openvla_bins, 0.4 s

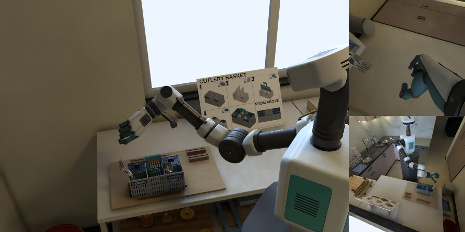R -203 75 1368, -84 35 41, -16 56 -81, 29, tips 16 17 107, 16 77 108, 7 44 74, -10 41 66, -21 39 60. Base. Camera 1129, -7 -82 -56

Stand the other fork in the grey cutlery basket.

127 128 129 128 128 128 76 128 128 128 128 128 128 128 128 128 128 128 128 128 128 128 128 128 128
